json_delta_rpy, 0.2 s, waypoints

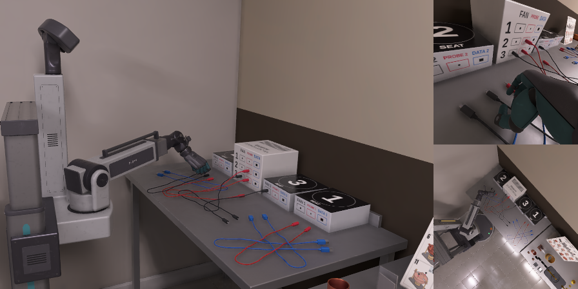R 639 249 26, 29 28 -91, 60 -80 -6, 9, tips 18 28 104, 17 68 106, 6 36 86, -9 32 79, -18 32 70. Base. Camera -127 -1646 683, 40 89 -24, 92 -40 3

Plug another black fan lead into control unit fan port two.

{"arm": {"position": {"x": 3.3, "y": 1.6, "z": -2.0}, "rotation": {"roll": -0.1, "pitch": 0.0, "yaw": 1.5}, "thumb": {"thumb_x": -0.1, "thumb_y": 0.2, "thumb_z": 0.0}, "index": {"index_x": -0.2, "index_y": 0.3, "index_z": -0.4}, "middle": {"middle_x": -0.4, "middle_y": 0.0, "middle_z": -0.4}, "ring": {"ring_x": -0.4, "ring_y": -0.1, "ring_z": -1.2}, "little": {"little_x": -0.2, "little_y": 0.4, "little_z": -0.1}}}
